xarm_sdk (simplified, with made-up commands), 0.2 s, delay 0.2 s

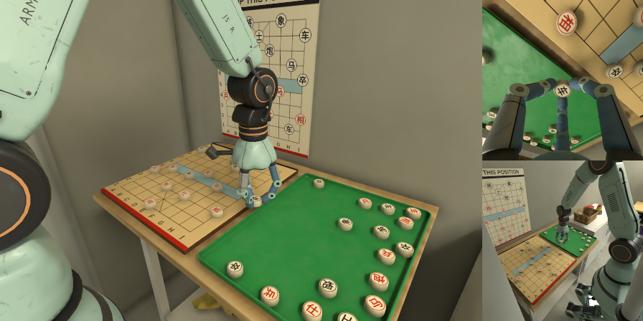R 358 -118 66, 0 0 -100, 100 0 0, 26, tips 0 -20 147, 17 10 147, -19 11 146. Base. Camera -104 -380 413, 76 49 -43, 52 -85 -4
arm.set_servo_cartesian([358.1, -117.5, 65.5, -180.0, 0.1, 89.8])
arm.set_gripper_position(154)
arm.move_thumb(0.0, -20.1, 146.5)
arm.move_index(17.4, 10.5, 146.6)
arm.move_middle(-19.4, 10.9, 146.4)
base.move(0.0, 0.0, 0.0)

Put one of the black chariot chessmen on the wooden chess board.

arm.set_servo_cartesian([324.6, -58.5, 64.9, -179.8, -0.2, 60.8])
arm.set_gripper_position(64)
arm.move_thumb(0.0, -16.7, 144.9)
arm.move_index(12.1, 7.7, 144.3)
arm.move_middle(-14.2, 8.0, 144.4)
